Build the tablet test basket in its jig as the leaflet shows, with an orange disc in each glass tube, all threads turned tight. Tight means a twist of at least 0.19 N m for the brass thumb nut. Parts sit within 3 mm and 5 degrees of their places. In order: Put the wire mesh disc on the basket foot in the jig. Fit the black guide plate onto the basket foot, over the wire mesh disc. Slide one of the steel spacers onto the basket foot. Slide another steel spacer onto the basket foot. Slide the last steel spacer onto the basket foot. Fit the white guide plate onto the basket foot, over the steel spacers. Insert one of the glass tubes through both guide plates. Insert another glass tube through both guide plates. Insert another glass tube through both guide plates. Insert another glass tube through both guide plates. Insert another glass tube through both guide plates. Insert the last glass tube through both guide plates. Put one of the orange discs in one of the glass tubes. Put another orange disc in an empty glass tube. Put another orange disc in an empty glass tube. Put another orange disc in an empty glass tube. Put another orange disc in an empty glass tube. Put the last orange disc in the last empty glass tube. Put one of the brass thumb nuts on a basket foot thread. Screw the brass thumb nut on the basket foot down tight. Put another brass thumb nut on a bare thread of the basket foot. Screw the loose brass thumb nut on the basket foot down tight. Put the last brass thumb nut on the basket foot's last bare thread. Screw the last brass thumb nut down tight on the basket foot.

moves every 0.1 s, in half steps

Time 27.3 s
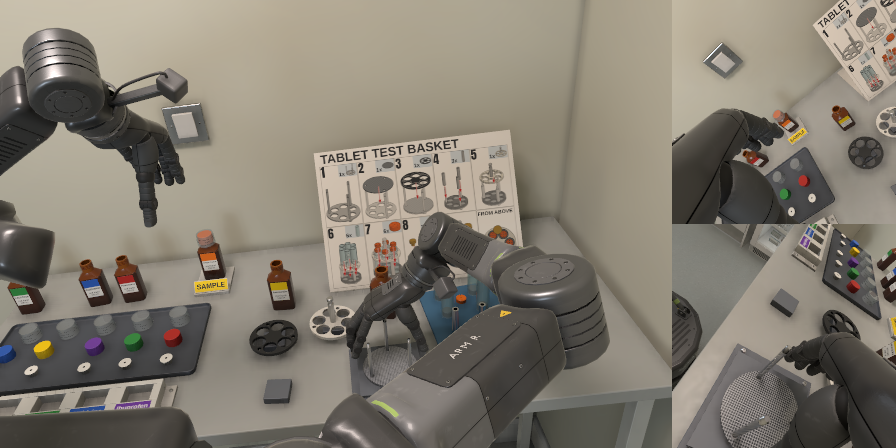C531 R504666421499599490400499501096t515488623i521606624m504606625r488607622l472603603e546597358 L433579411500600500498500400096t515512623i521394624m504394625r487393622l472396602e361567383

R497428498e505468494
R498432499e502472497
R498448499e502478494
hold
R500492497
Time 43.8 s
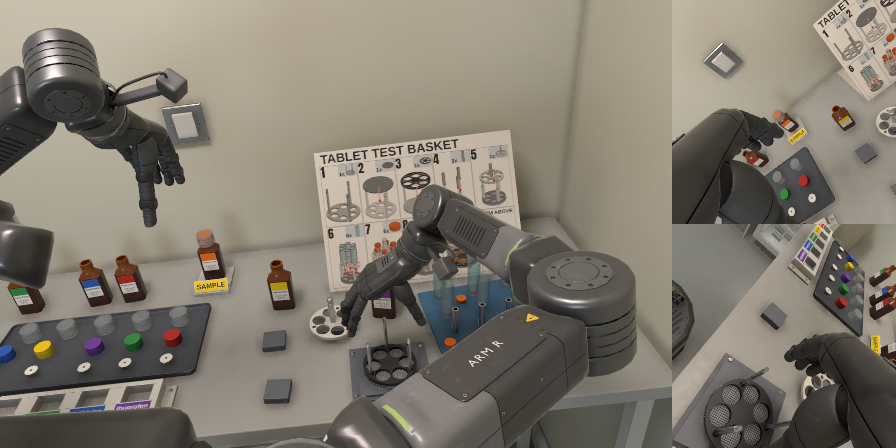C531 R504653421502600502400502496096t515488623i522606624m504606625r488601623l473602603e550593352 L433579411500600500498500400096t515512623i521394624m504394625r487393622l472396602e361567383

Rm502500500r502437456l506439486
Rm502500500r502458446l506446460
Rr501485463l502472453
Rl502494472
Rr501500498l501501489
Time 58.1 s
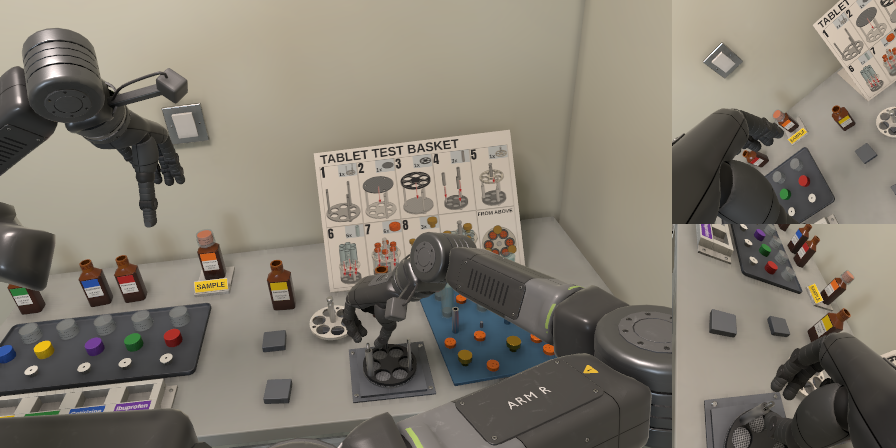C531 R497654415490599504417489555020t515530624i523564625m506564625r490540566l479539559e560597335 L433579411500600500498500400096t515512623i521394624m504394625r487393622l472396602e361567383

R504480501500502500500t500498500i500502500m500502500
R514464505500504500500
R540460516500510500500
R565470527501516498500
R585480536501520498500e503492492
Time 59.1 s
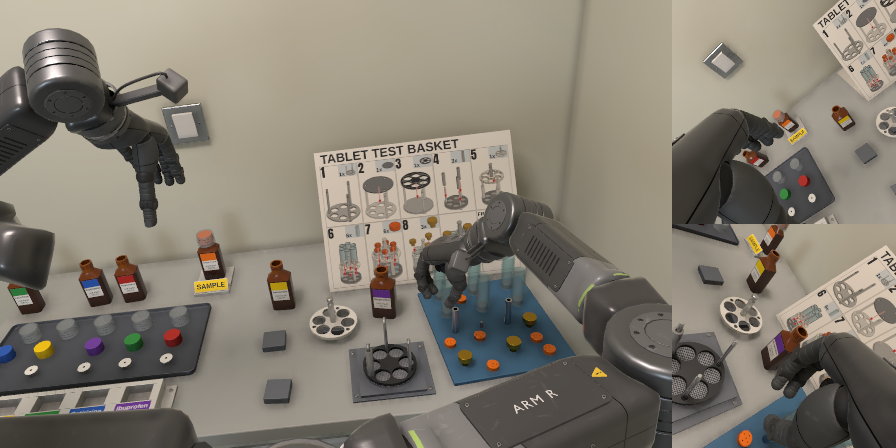C531 R530647429493600507435490575023t515528624i523566625m506566625r490540566l479539559e560596333 L433579411500600500498500400096t515512623i521394624m504394625r487393622l472396602e361567383

R597512540501522498500
R596514542500522497500e487504532
R594522541500522497500e482502542
R586528537501522498500
R569536530501518498500
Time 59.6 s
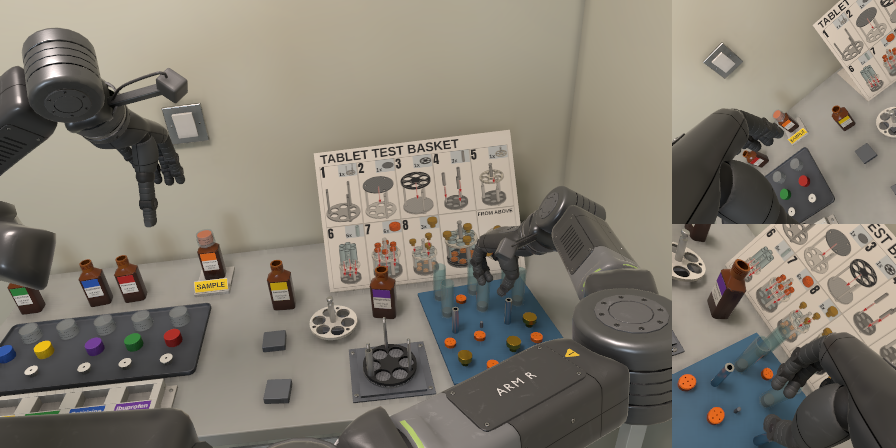C531 R555652440495600507450491586023t515528624i523566625m506566625r490540566l479539559e557597342 L433579411500600500498500400096t515512623i521394624m504394625r487393622l472396602e361567383

R543536519501512498500
R521524508
hold
hold
R497496498
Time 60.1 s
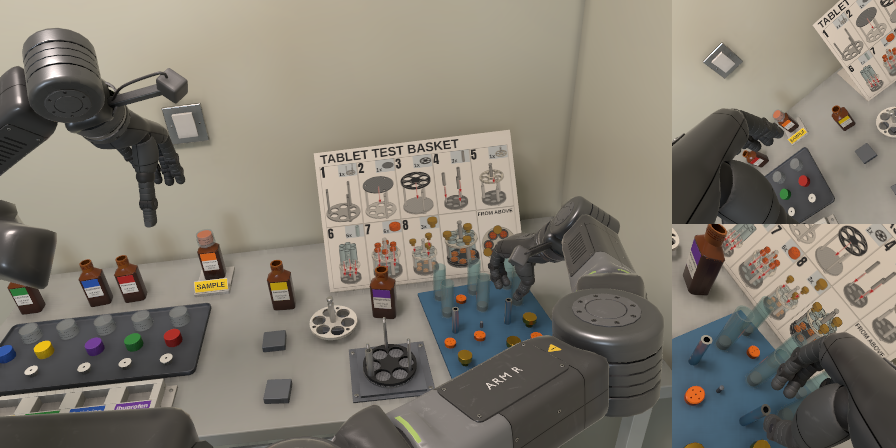C531 R561658443495600508455491589023t515528624i523566625m506566625r490540566l479539559e554600346 L433579411500600500498500400096t515512623i521394624m504394625r487393622l472396602e361567383

hold
R498506499
R498522496
R498532496
R498534496
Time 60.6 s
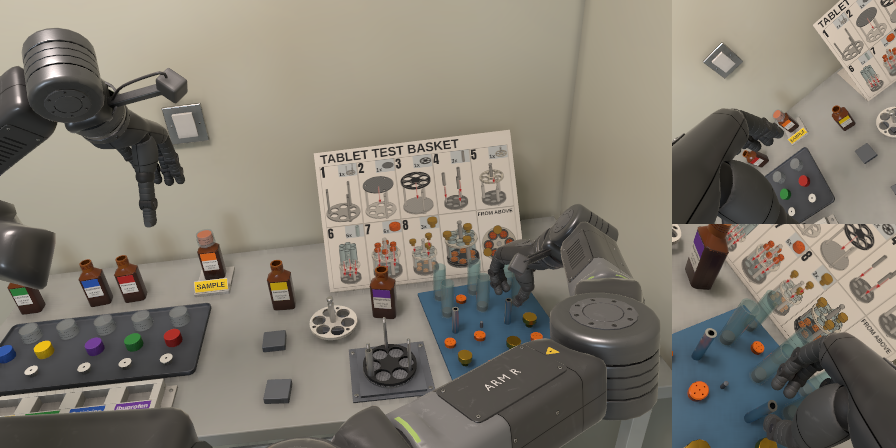C531 R562662443496600508455491589023t515528624i523566625m506566625r490540566l479539559e554602346 L433579411500600500498500400096t515512623i521394624m504394625r487393622l472396602e361567383

R497522498
R497508498
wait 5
R500496497
hold
hold
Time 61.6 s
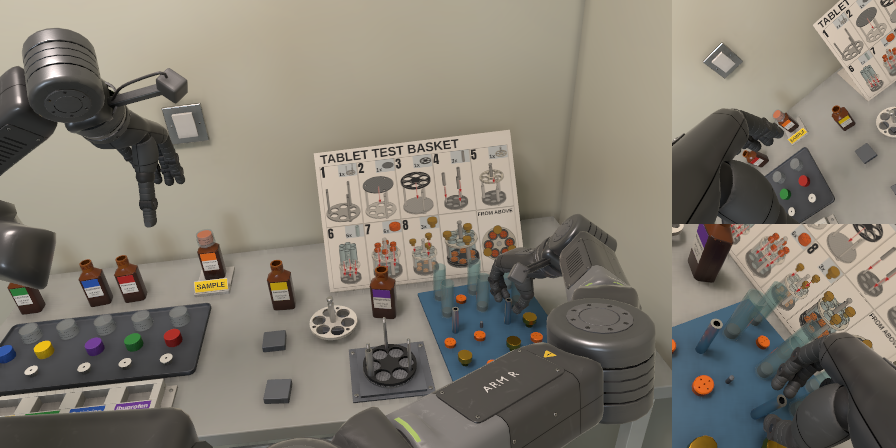C531 R562665443496600508455491589023t515528624i523566625m506566625r490540566l479539559e554604347 L433579411500600500498500400096t515512623i521394624m504394625r487393622l472396602e361567383

hold
R498496499t500505500i500496500m500496500
hold
Rm500496500
Rt500504500i500496500m500495500
Ri500496500
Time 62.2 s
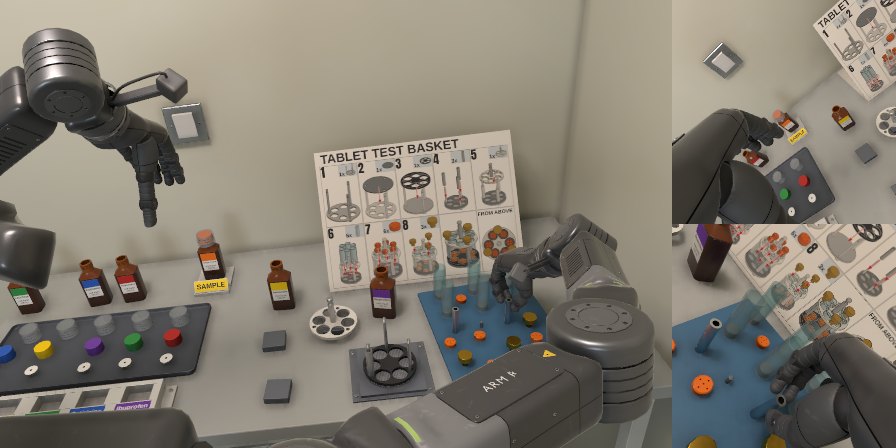C531 R562665443496600508455491589012t515533624i523561625m506560625r490540566l479539559e554604347 L433579411500600500498500400096t515512623i521394624m504394625r487393622l472396602e361567383

Rt500503500m500495500
Rt500503500i500496500m500495500
Rt500504500i500496500m500495500
Rt500504500i500496500m500495500
Rt500499500i500501500m500497500
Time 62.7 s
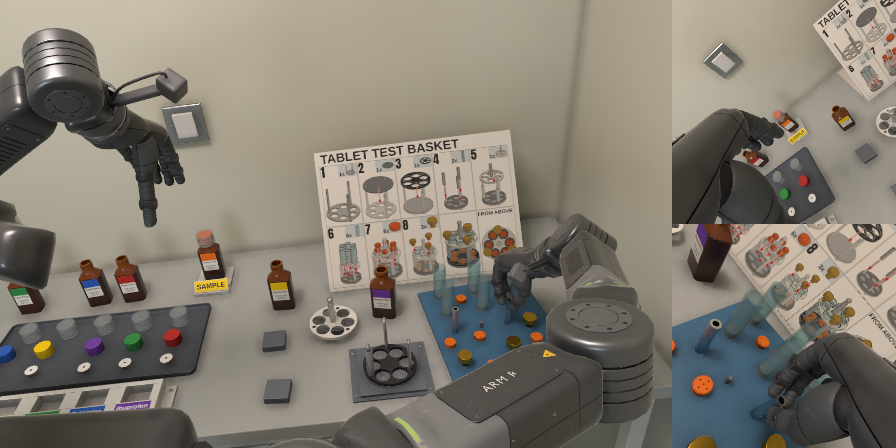C531 R562665443496600508455491589005t515536625i524557626m506554626r490540566l479539559e554604347 L433579411500600500498500400096t515512623i521394624m504394625r487393622l472396602e361567383

Rt500504498i500498499m500498499
Rt501510496i499496498m500497497r500501498l500501498
Rt501510497m500498498r500500497l501500497
Rm500497498l501500497
R497488498r500500497l501500498
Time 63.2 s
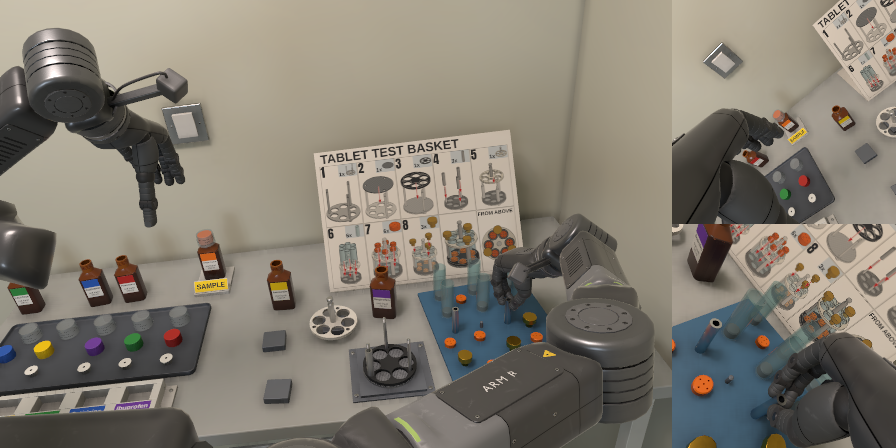C531 R562665443496600508455491589003t516538624i524557625m506554625r490540563l479539556e554604347 L433579411500600500498500400096t515512623i521394624m504394625r487393622l472396602e361567383

R497472498r500500497l500500498
R495450496i499495499l500500498
R492432494r500500497l500500498
R479420485l500501498
R460412476t500508497i499495498r500501497l500501498e520458465
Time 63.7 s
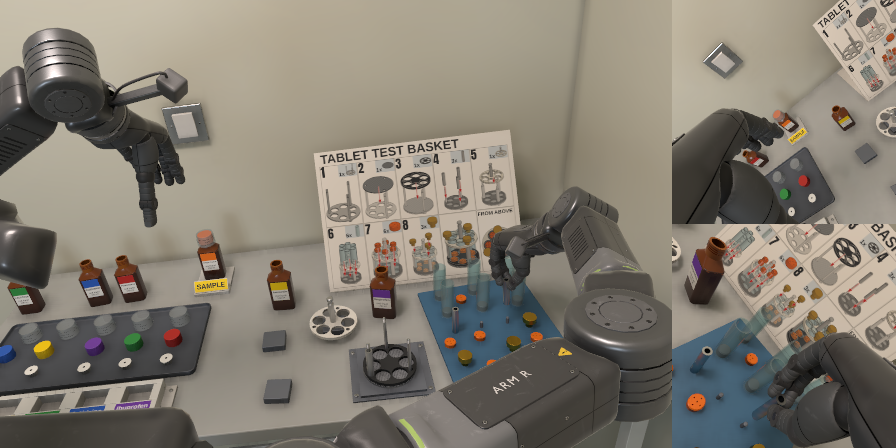C531 R559651441496600508455491589003t516538624i524557626m506554625r490540559l479540553e556599343 L433579411500600500498500400096t515512623i521394624m504394625r487393622l472396602e361567383

R441418465t500509497m500496498l500501498
R423432457i499495498l500501498
R411450449t501511497i499494498m499495498r500501499
R407464448l500501499
R404478446r500501499
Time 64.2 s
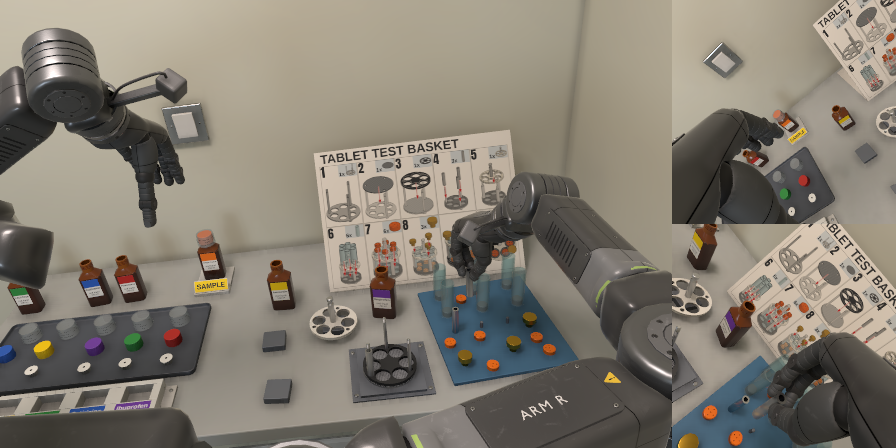C531 R539637430496600509455491589000t515539624i524557626m506551624r490541557l478541551e561593329 L433579411500600500498500400096t515512623i521394624m504394625r487393622l472396602e361567383

R402490444i498492497m500497499r499501499
R402500444
R404510446
R416520452
R437528464t502511497i498491497r500501500
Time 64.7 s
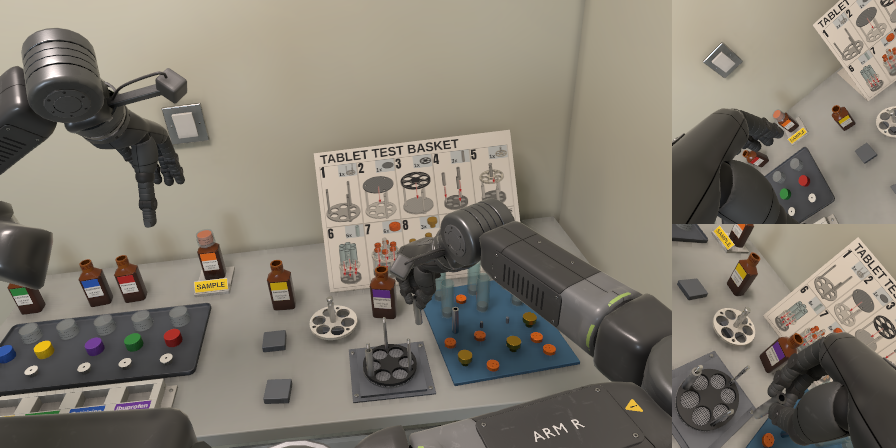C531 R516640417496600509455491589000t515539624i524557625m506551624r490542556l478542551e563594322 L432579411500600500498500400096t515512623i521394624m504394625r487393622l472396602e361567383

R464526479
R483514490
hold
hold
Rt502510496i498489496m500499500
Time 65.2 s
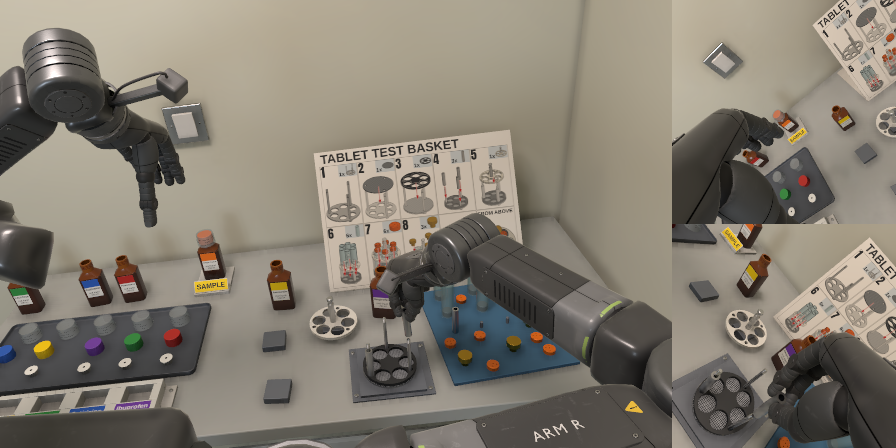C531 R513643415496600508455491589000t515540624i524557626m506551624r490543556l478542551e564595322 L433579411500600500498500400096t515512623i521394624m504394625r487393622l472396602e361567383

hold
R501500498495500506500
R506502499491500513500
hold
R501498498
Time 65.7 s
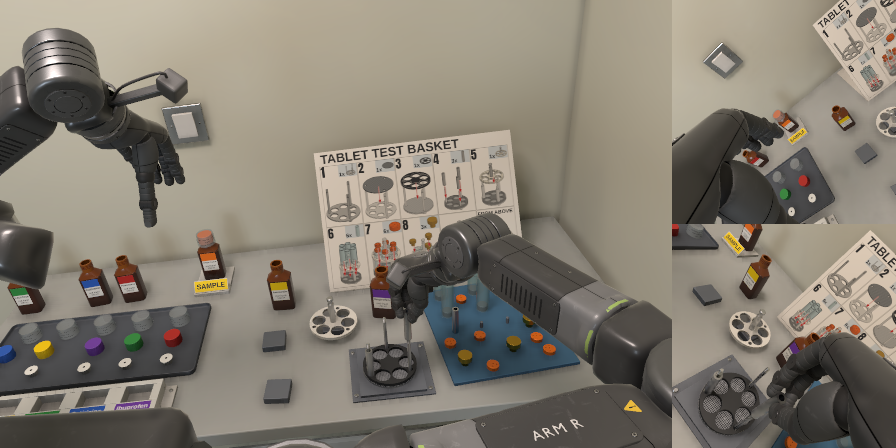C531 R514644415490599504456492589000t515540624i525556625m506551625r490543556l478542551e563595322 L433579411500600500498500400096t515512623i521394624m504394625r487393622l472396602e361567383

hold
hold
R498498496506500499500
R498498496510500497500
R496498495508500496500
R497498498504500498500
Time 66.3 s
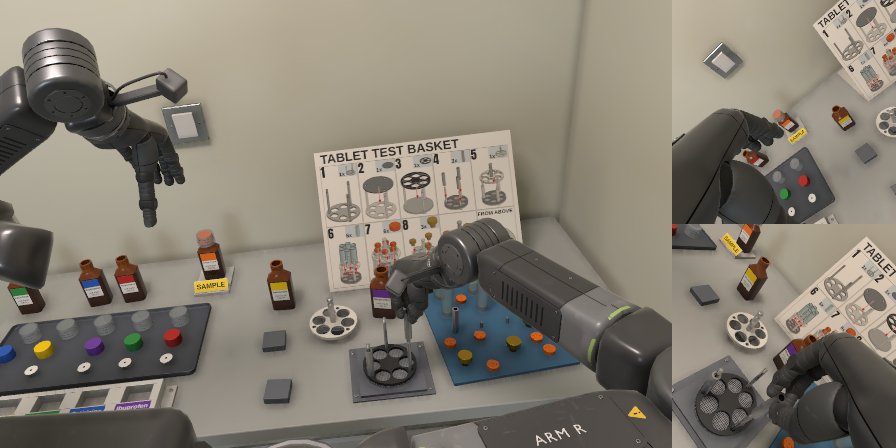C531 R514644415491599508455489589000t515540624i525556625m506551625r490543556l478542551e564595320 L433579411500600500498500400096t515512623i521394624m504394625r487393622l472396602e361567383

hold
R498498499
hold
R497500498t504510497i497489496
R497504498
R498508499
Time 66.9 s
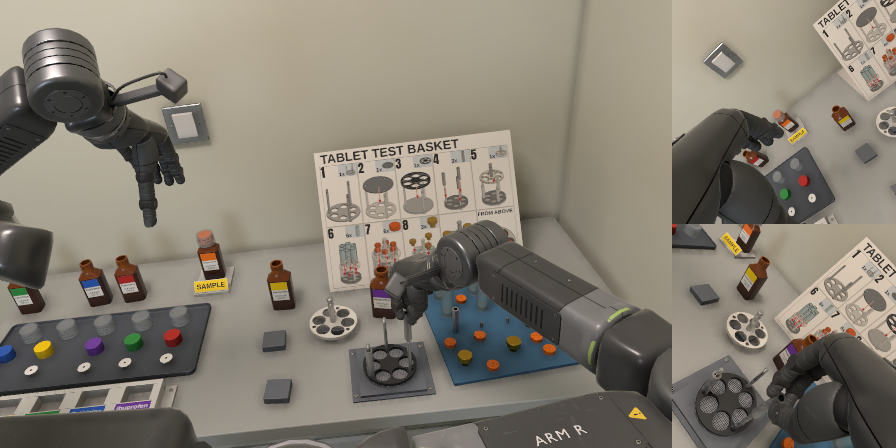C531 R513644415491599509455488589000t515539624i525556625m506551624r490543556l478542551e564595320 L433579411500600500498500400096t515512623i521394624m504394625r487393622l472396602e361567383

R498510499t503509496i497491496m501500500
R498512499t503507497i497492497m501502501
R497512498
R497508498
Rt502508498
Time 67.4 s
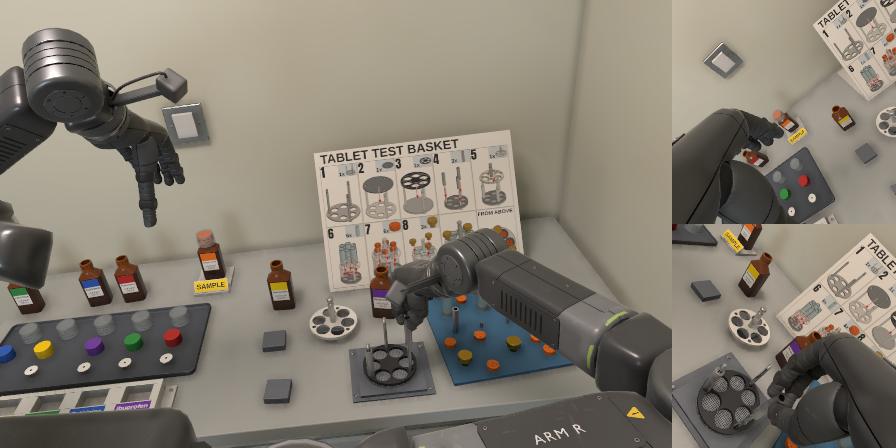C531 R513647415491599509455488589000t516539624i524557626m506551625r490543556l478542551e564596320 L433579411500600500498500400096t515512623i521394624m504394625r487393622l472396602e361567383

Rt502509497i498490496m500501500
Rt503511497m499500500
hold
R498502499i497490496
R498496499t503507498i497492497m501501501
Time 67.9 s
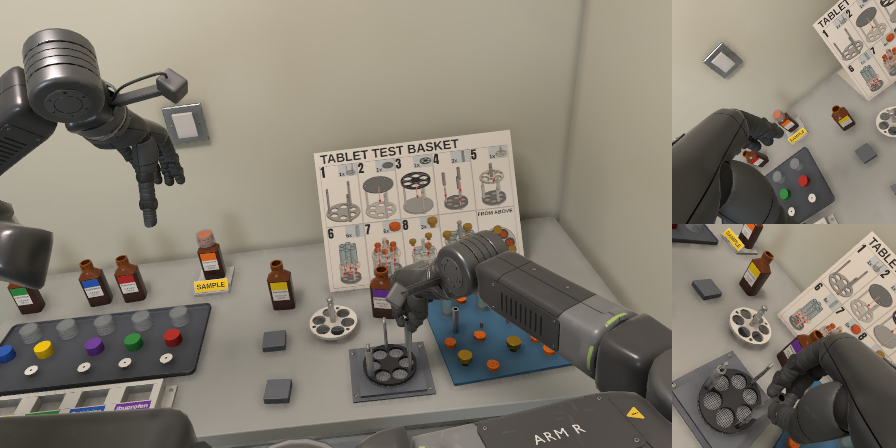C531 R514648415491599509455488589000t515539624i525556625m505551625r490543556l478542551e564596320 L433579411500600500498500400096t515512623i521394624m504394625r487393622l472396602e361567383

R497492498
hold
R494494498
R495496496
R499498494
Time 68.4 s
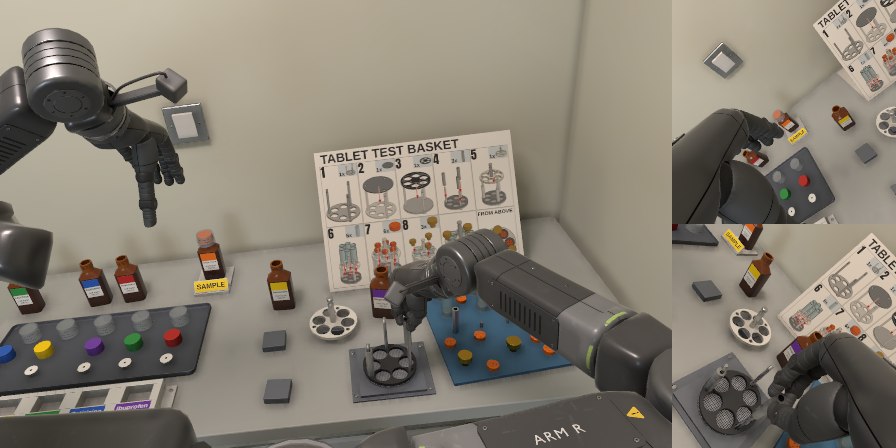C531 R513647415491599509455488589000t516539624i524557626m506551625r490543556l478542551e564596320 L433579411500600500498500400096t515512623i521394624m504394625r487393622l472396602e361567383

R502498497
R503498500
R502498501
R500498503
R498498503
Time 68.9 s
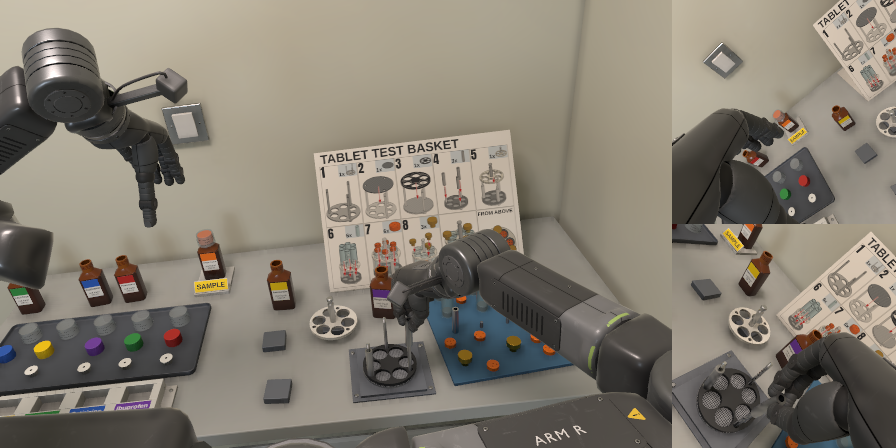C531 R514647415491599509455488589000t516539624i524557626m506551625r490543556l478542551e564596320 L433579411500600500498500400096t515512623i521394624m504394625r487393622l472396602e361567383

R496498502t501507497
R493498500
R492498497
R494498495
R496498495
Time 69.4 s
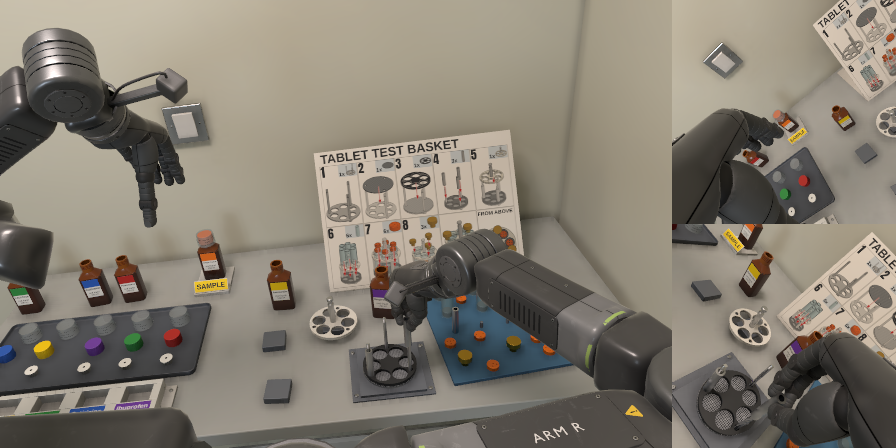C531 R513648415491599509455488589001t515539624i524557626m506551625r490543556l478542551e564596321 L433579411500600500498500400096t515512623i521394624m504394625r487393622l472396602e361567383

R498500496
R501502498
Rt502508497i498490496
hold
Rt502509497
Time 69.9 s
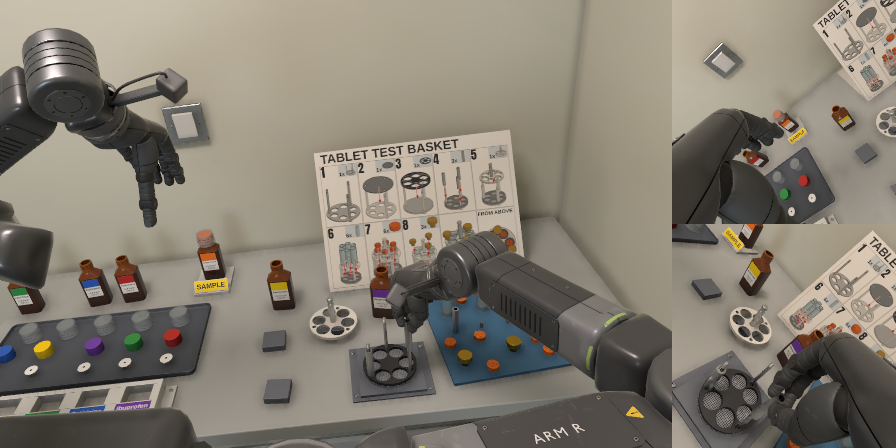C531 R513648415491599509455488589000t515539623i524557625m506551625r490543556l478542551e564596321 L433579411500600500498500400096t515512623i521394624m504394625r487393622l472396602e361567383

hold
hold
R497514498501500498500
R497530498
R498542496501500498500e500498503 Le503500500
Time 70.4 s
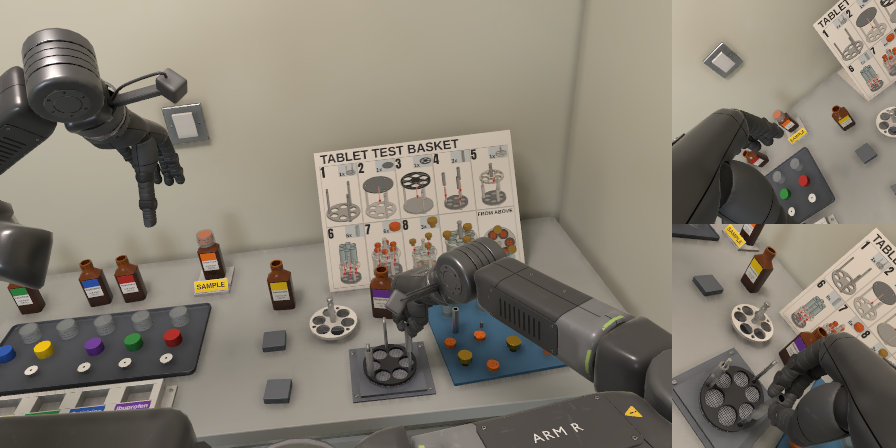C531 R513651415492599509455488589000t515539623i524557625m506551625r490543556l478542551e564597321 L433579411500600500498500400096t515512623i521394624m504394625r487393622l472396602e361567383

R498544499
R498542499
R497540498
R497524498
hold
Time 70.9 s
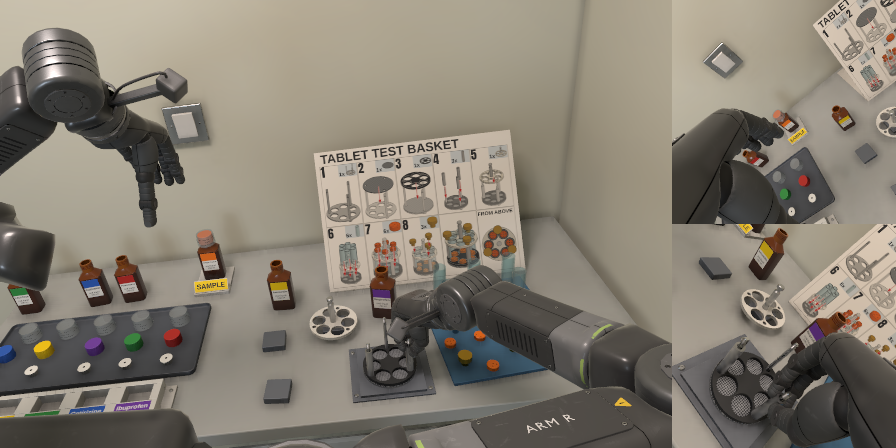C531 R513662415492599509455488589000t515539623i524557625m506551625r490543556l478542551e563597323 L433579411500600500498500400096t515512623i521394624m504394625r487393622l472396602e361567383

hold
hold
R500498497t501505499i499495498m500500499
Rt501500500i500499500m500499500
Rt500499500i500501500m500501500
Rt500498500i500501500m500502501
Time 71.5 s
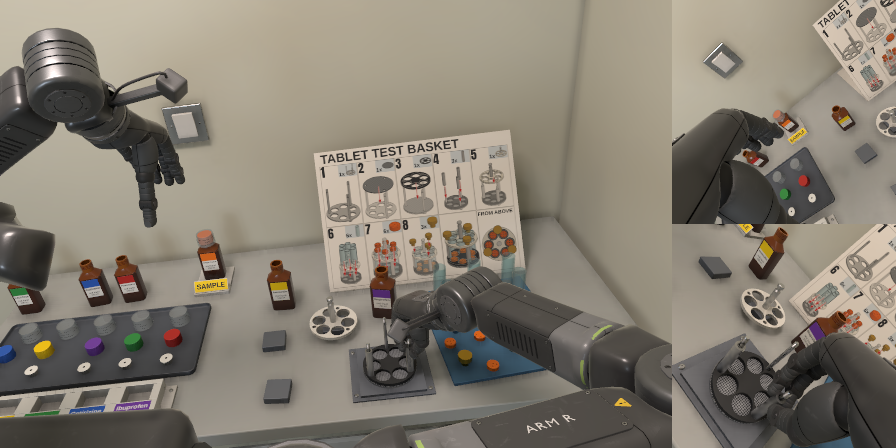C531 R513662415492599510455488589002t516538624i524558626m506551625r490543556l478542551e563597323 L433579411500600500498500400096t515512623i521394624m504394625r487393622l472396602e361567383

Rt500498499i499502499m500504500
Rt500497500i499502500m500504501
Rt500493500i499506499m500513500r500499502l500499503
Rt500494501i500506500m500514501r500498506
Ri500504500m500511500r500499505l501498506
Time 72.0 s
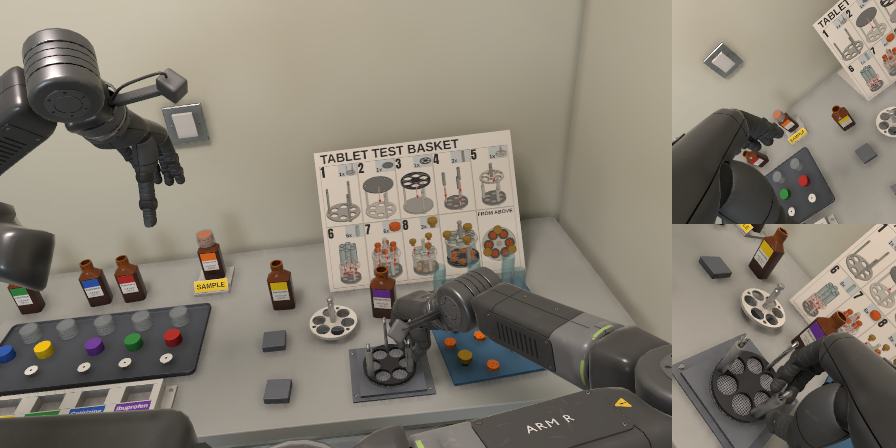C531 R513662415492599509455488589017t515532624i523564625m506563625r490542558l478541553e563597322 L433579411500600500498500400096t515512623i521394624m504394625r487393622l472396602e361567383

Ri500500501m500503500r500499503l500499503
R498488499t500499500i500499500m500498500r500500502l500500503
R498470499r500500502l500500502
R497458498r500500502
R497458498r500500502
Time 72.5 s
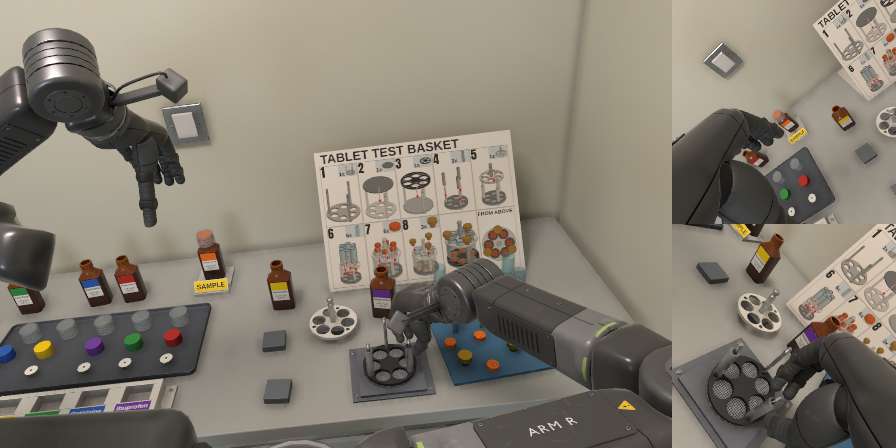C531 R513658415492599509455488589020t515530624i524565625m506564625r490541563l478540558e564597321 L433579411500600500498500400096t515512623i521394624m504394625r487393622l472396602e361567383

R497468500r500500502l501500501
R498484499
hold
R497496498r500499501l500499501
hold
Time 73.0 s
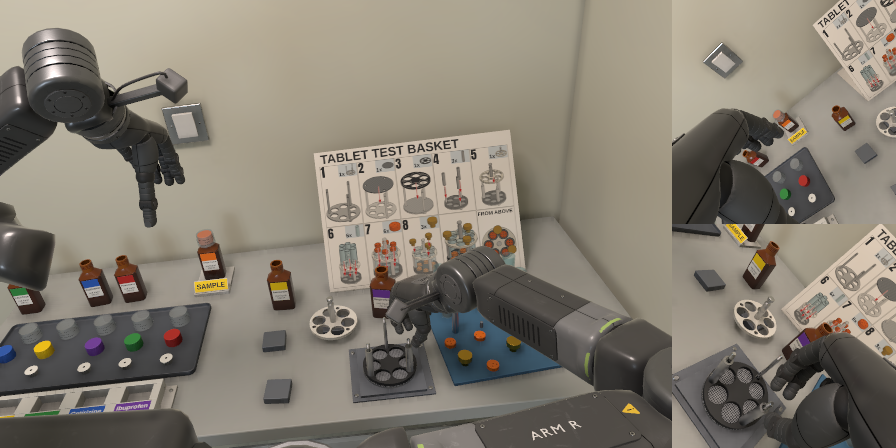C531 R513654415492599509455488589020t515530624i524565625m506564625r490541566l478539559e564596321 L433579411500600500498500400096t515512623i521394624m504394625r487393622l472396602e361567383

R498494499t500498500i500502500m500502500
R502484504500496500500
R511472513500492500500
R529476531500482497500
R548488549500470497500
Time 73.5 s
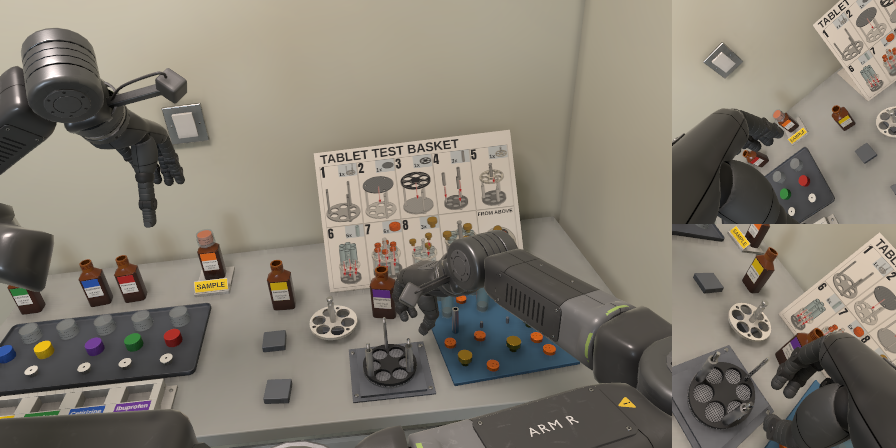C531 R518650419493599508447489584024t515528624i524567625m506566625r490540566l478539560e563595323 L433579411500600500498500400096t515512623i521394624m504394625r487393622l472396602e361567383

R557498561500462497500
R561506566500460497500
R560514568501460496500
R558520564501460496500
R547528551502468497500
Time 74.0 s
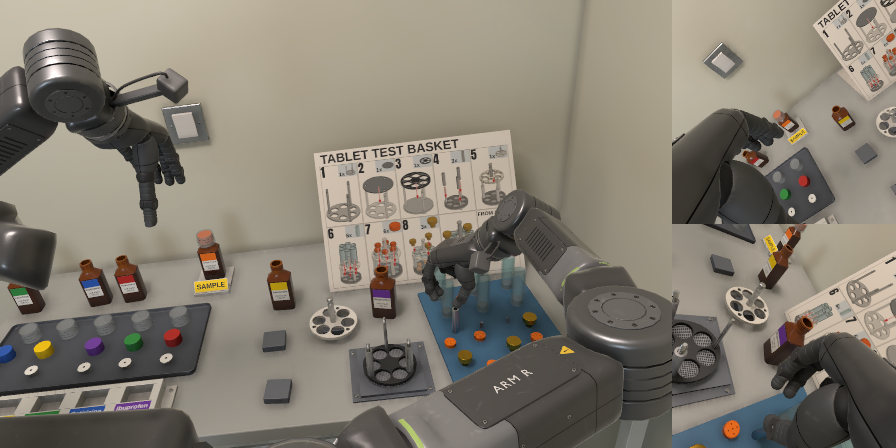C531 R533654436492600505421491561024t515528624i524567625m506566625r490540566l478539560e556597343 L433579411500600500498500400096t515512623i521394624m504394625r487393622l472396602e361567383

R536532538502476497500
R522522518
R506506505501496498500
R501496498
hold
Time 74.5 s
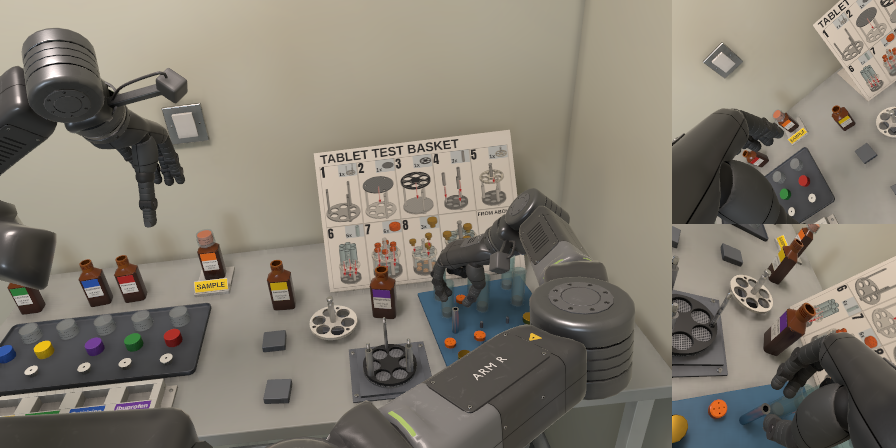C531 R537658440492600505417491555024t515528624i524567625m506566625r490540566l478539560e551601352 L433579411500600500498500400096t515512623i521394624m504394625r487393622l472396602e361567383

hold
R497514498e498500503
R497530498
R500536497
R500530497
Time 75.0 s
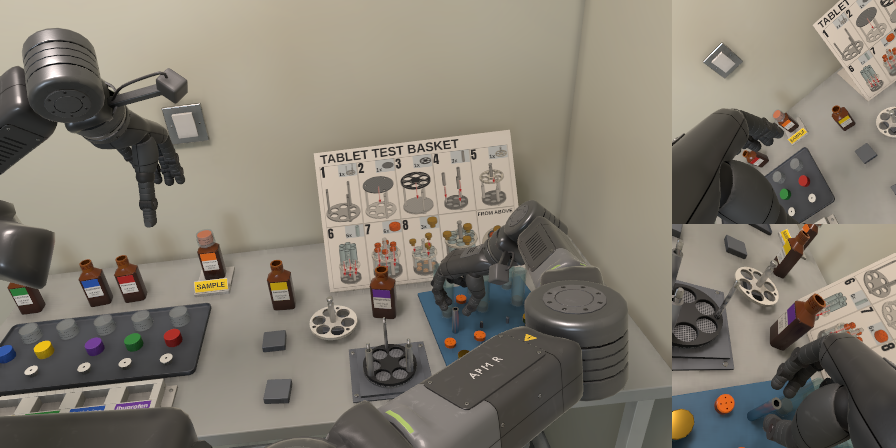C531 R537664440492600505417491555024t515528624i524567625m506566625r490540566l478539560e550602352 L433579411500600500498500400096t515512623i521394624m504394625r487393622l472396602e361567383

R498516499
R497504498
hold
hold
hold
Rt500504500i500495500m500495500
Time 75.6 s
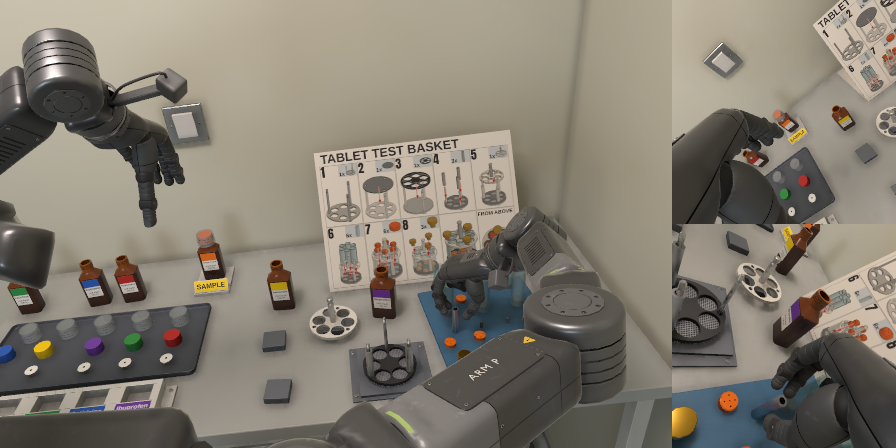C531 R537665440492600505417491555024t515528624i524567625m506566625r490540566l478539560e550603353 L433579411500600500498500400096t515512623i521394624m504394625r487393622l472396602e361567383

hold
Rt500504500i500495500m500495500
Rt500503500i500495500m500495500
Rt500503500i500495500m500495500
Rt500503500i500495500m500495500
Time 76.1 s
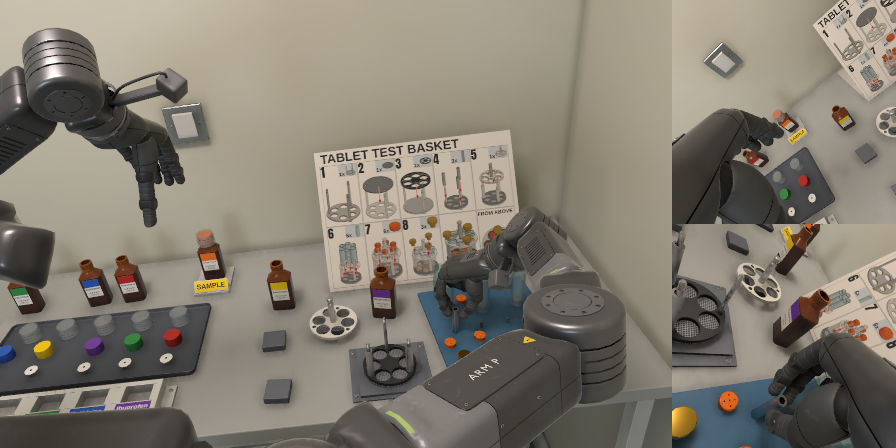C531 R537665440492600505417491555010t516533624i524558626m506558625r490540566l478539560e550603353 L433579411500600500498500400096t515512623i521394624m504394625r487393622l472396602e361567383

Rt500503500i500494500m500495500
Rt499504500i500495500m500495500
Rt499499500i500494499m500494499
Rt500504499i499498499m500498499
Rt501509497i499497498m500497497r500501498l501501498
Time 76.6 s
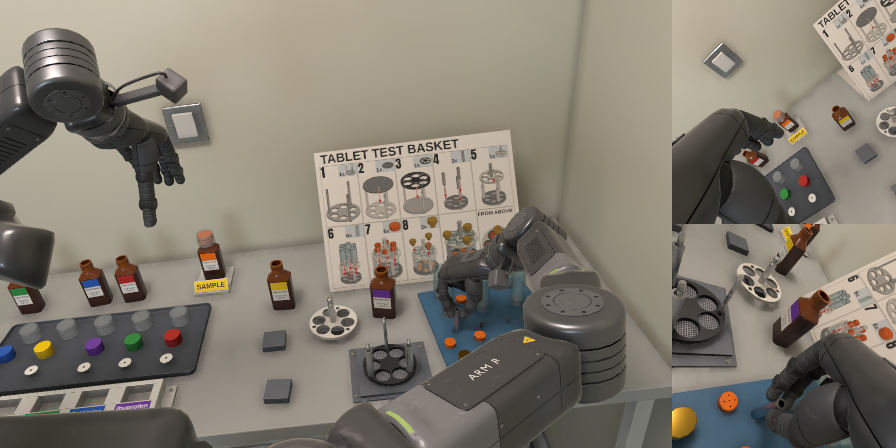C531 R537665440492600505417491555005t515533625i524553625m506553626r490540566l478539560e550603353 L433579411500600500498500400096t515512623i521394624m504394625r487393622l472396602e361567383

Rt502511497i499499499m500499498r500500497
R498488499i499497499m500498498l501501497
R498472499t500508498i499495499m500496499r500500497
R495450496i499494498r500500497l501500498
R492430494l500500498
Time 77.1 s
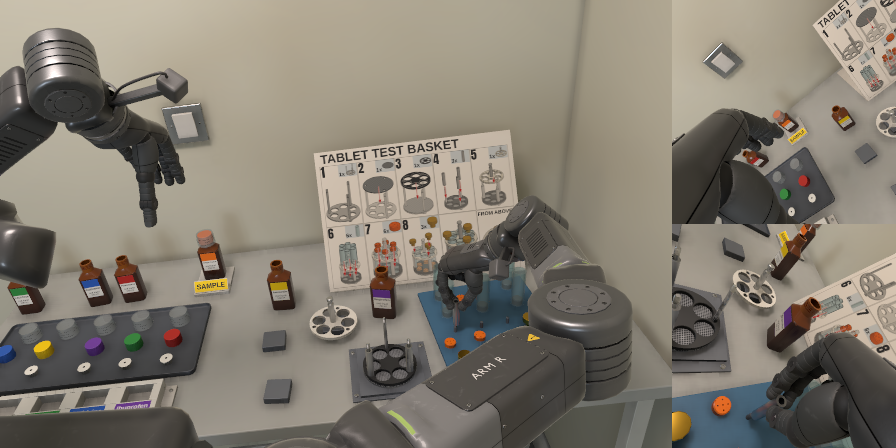C531 R537659440493600505417491555003t516536624i524554626m506554625r490540561l479540556e551601352 L433579411500600500498500400096t515512623i521394624m504394625r487393622l472396602e361567383

R477416491r500500497l500500498e511464488
R458408487e512454479
R432416478t500509497r500501497l500501498
R412434471
R399462466
